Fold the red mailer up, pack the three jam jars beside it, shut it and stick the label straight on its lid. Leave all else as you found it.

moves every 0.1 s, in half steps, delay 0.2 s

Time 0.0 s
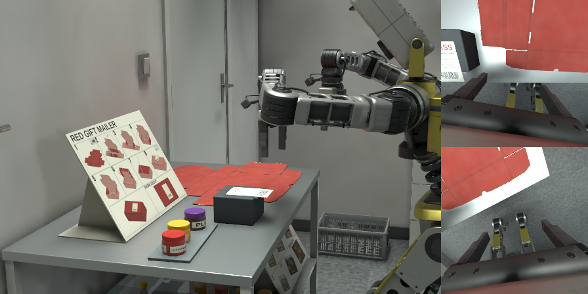C512 R586593748500600500550500586110e630548805 L536603700500600500550500587110e534559628

hold
R500496500 L500496500
R500482500e500482500 L500482500e500482500
R500466500e500464500 L500466500e500464500
R500454500e500454500 L500454500e500454500
R500448500e500452500 L500446500e500454500
R500446500e500452498 L500446500e500452500
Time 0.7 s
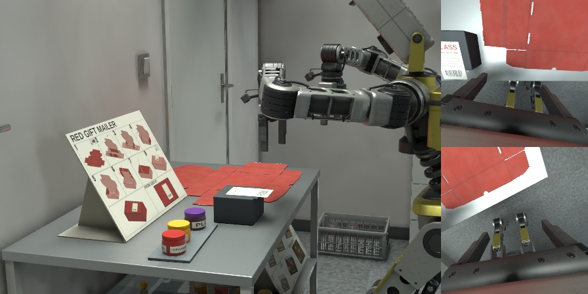C512 R586587749500600500550500586110e630542805 L536597700500600500550500587110e534552628

R500456500e500458500 L500458500e500458500
R500460500e500460500 L500460500e500460500
R500462500e500460500 L500462500e500460500
R500468500e500464500 L500468500e500462500
R500482500e500474502 L500482500e500474498
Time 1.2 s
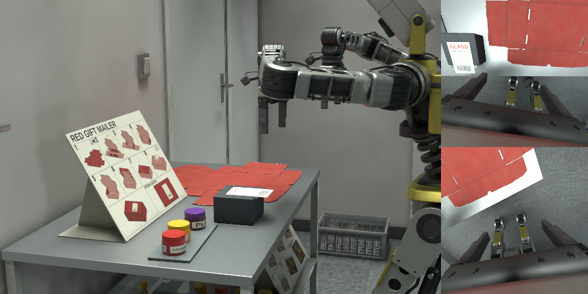C512 R586575749500600500550500586110e630532805 L536585700500600500550500587110e534543629

hold
hold
hold
hold
hold
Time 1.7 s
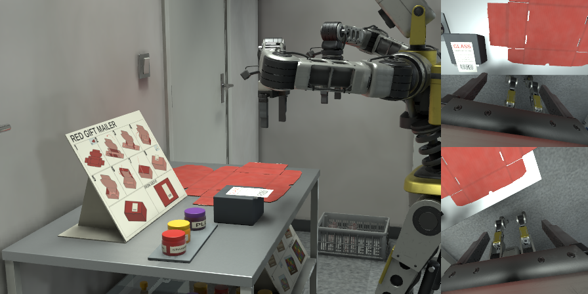C512 R586572749500600500550500586110e630527805 L536582700500600500550500587110e534537628

hold
R501500494496502499500
R503504486491506496500
R504508476483512494500
R506508468475516492500e505512505
R507506461470520489500e509508506
R505504452464526485500e507512506
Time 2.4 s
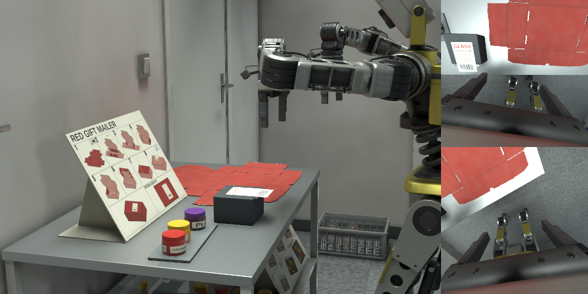C512 R587573746502600493554504584110e630528806 L536582700500600500550500587110e534537628

R503498443459532482500e506520508
R500492440454538477500e506524508
R495484437447544471500e512528511
R484474437444552466500e512524509
R473462442441558461500e514530510
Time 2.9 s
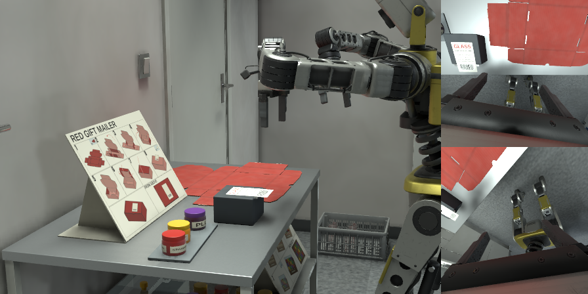C512 R588573732510590458576520562110e631533807 L536582700500600500550500587110e534537628

R458452451437562456500e516534510
R440446467434568449500e520534511
R421446487434574441500e519534509
R402452514432578432500e522534509 Le500502500
R387466543429580427500e526534510
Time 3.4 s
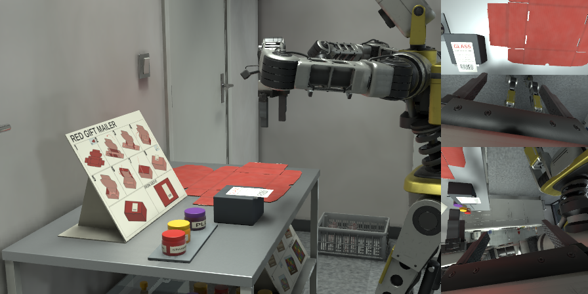C512 R577561718497544410600497495110e636542811 L536582700500600500550500587110e534537628

R377486573426584423500e529538509
R376514604425586418500e527536507
R382546632424588414500e531532507
R396578650424588414500e528532505
R418598653425586416500
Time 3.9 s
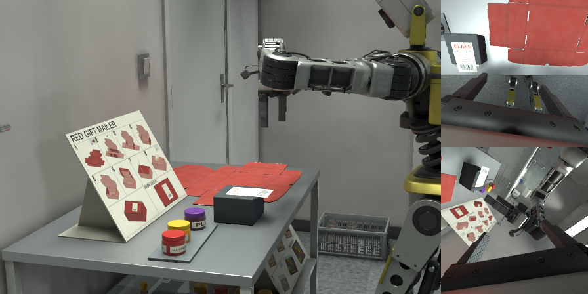C512 R546558736441505420546420462110e643551813 L536582700500600500550500587110e534538628

R443602645430582424500
R461590620434578431500
R469566595438572440500
R476544572444568450500e477500494
R487534561449564455500e473494493
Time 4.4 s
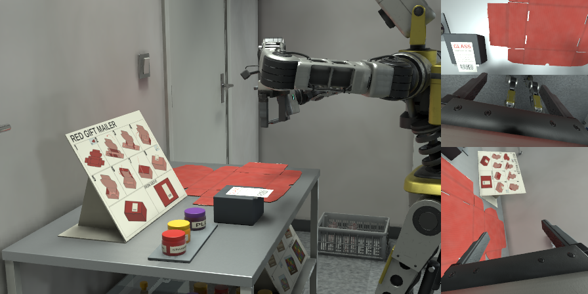C512 R529580770408522469472405515110e646556813 L536582700500600500550500587110e534537628

R502532560453564458500e475492494
R519536560454564458500
R532538557459564457500
R544538548461560456500
R553536535465556459500
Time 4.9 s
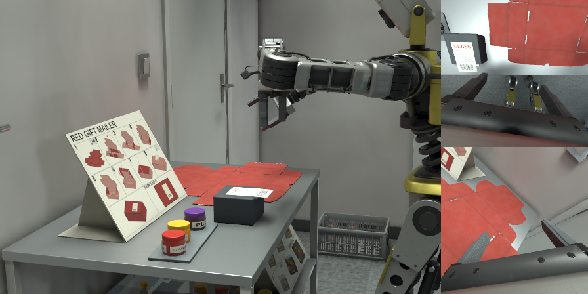C512 R529592790420559508470448580110e639554811 L536582700500600500550500587110e534537628

R559532527469552460500
R562526517471548460500
R563520511474544461500
R564514509478538462500
R563508511480534464500e500500500
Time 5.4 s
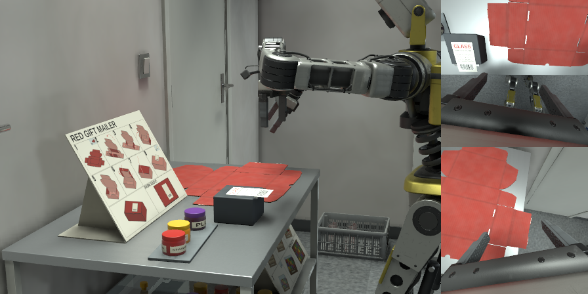C512 R542600797452586517499480598110e637552811 L536582700500600500550500587110e534537628

R561506513481530467500e504502501
R559504512482524471500e506504501
R551498512486518474500
R545498511487514478500
R533498508490512483500
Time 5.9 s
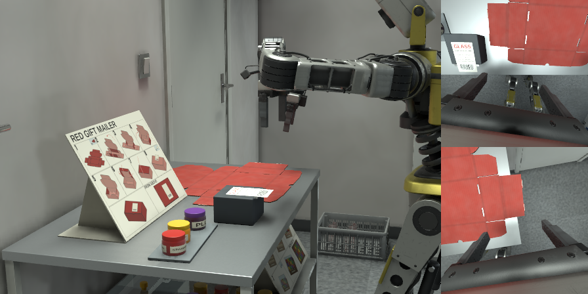C512 R559602800485599509525495597110e637552811 L536582700500600500550500587110e534537628

R525498506493508488500
R514498503496504493500
R506498501
hold
hold
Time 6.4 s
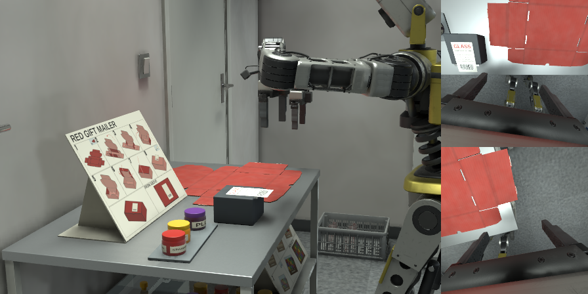C512 R567602802500600500534500594110e639552811 L536582700500600500550500587110e534537628

hold
B506500501
B517500503
B523500504
B519500503
hold
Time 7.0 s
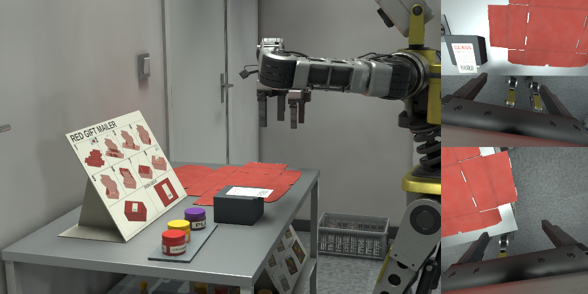C512 R563601803500600500534500594110e633552814 L533582701500600500549500587110e529537630

hold
hold
hold
hold
hold
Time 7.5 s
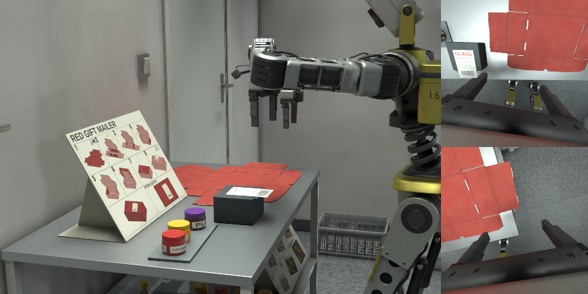C512 R560601805500600500533500594110e631552815 L530582703500600500549500587110e528537631

hold
R474536512498500501460 L468532488502496499460
R451574525496500501460 L436564474502490499460
R440592529494500501460 L424578467502488499460
R440588529495500503481 L425574470504490499481
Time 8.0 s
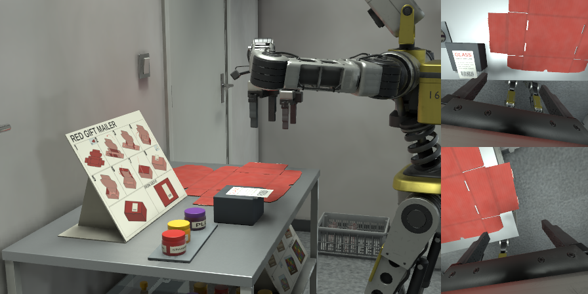C512 R558604806499600500533501594105e630553814 L527584702500600501548499588105e528538630

R442588529495502503500 L427574470504490499500
R442582527495502503500 L425574470504488499500
R463552518 L425576468504488499500
R486518505 L433574472504490499500e503522497
L456570479
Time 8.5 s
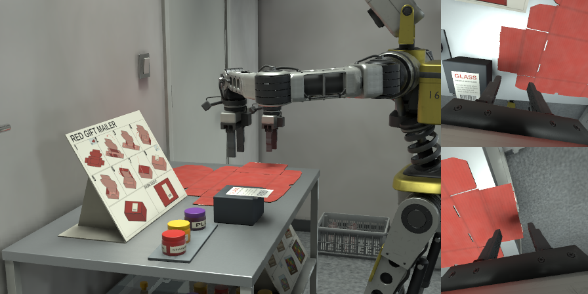C512 R542627814499600494534506594055e613563804 L507605694502600504538495592055e530548623

R500500500 L475570486
L484572488
L488566489
L494540492
hold
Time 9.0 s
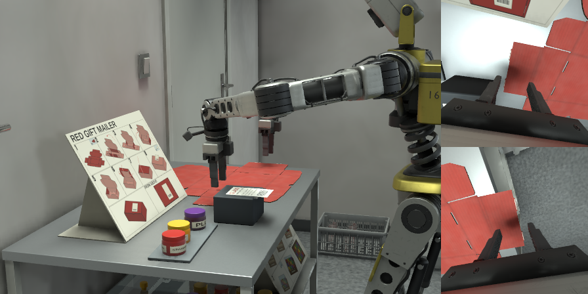C512 R541630815498600494534506594055e611564802 L495625688503600506534493594055e530555624

hold
hold
hold
R498524493 L502524507
R497546489 L507546512
R498544491 L508544510
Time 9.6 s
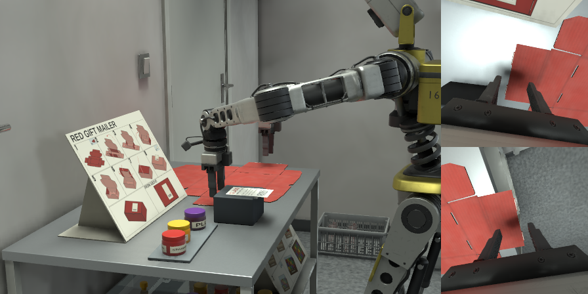C512 R541630815498600494534506594055e611564802 L494630687502600506534493594055e530558625

R499528496 L503526505
R501518496 L501518502
R500516498 L501516502
R498510500 L500510500
hold
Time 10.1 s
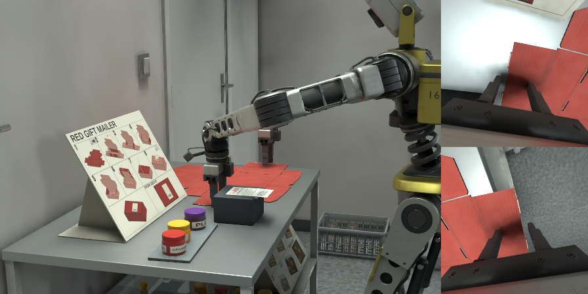C512 R540639813498600494534506594055e610568799 L496639689502600506534494594055e530561627

hold
R496504493 L502508509
R494502484 L504506517e495494511
R492502482 L505504522e495494513
R495502486 L507504522e498502510
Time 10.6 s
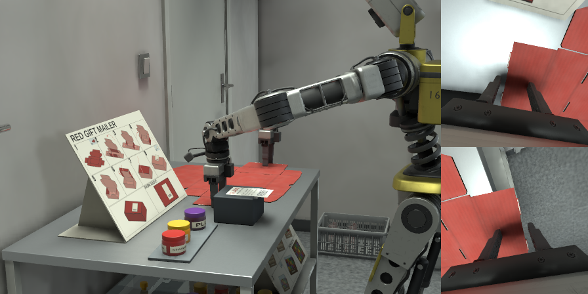C512 R540639812497600494534507594055e609568799 L496639689502600504534495594056e530561629

R496498493 L507500514
R499492496 L505494512
R499488494504500499500e501486506 L506488510500500500500
R502484490509500496500 L506482510493502502500
R512482486516502494500 L510482511484504506500
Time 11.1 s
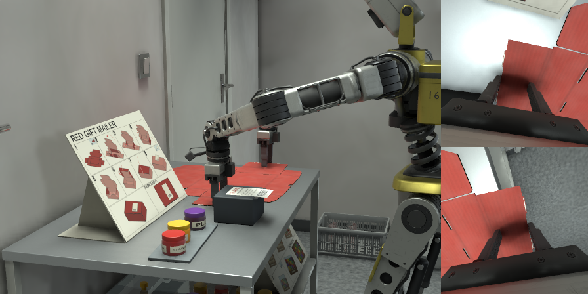C512 R539638810498600495534506594056e610568799 L496639691502600504534495594056e529560630

R523482483520504493500 L516482512480504507500
R532482477523504491500 L522482511477506509500
R540484471523506491500 L526482512477508509500
R547484466523508489500 L530484513477510509500
R550486465523508489500 L532486514477510509500
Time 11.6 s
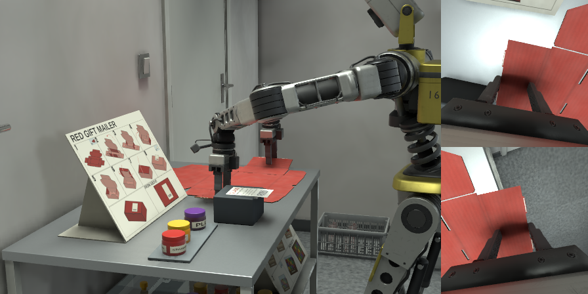C512 R545634808505599512537487592056e612564803 L499634692495599488536513592056e528558635

R550486465521508489500 L533486516477510511500
R550488465521508489500 L535488517477510511500
R548490464521508489500e494494499 L535488517479508509500
R543492465519508490500 L533490516482508508500
R535492465515508489500 L531492516484508506500
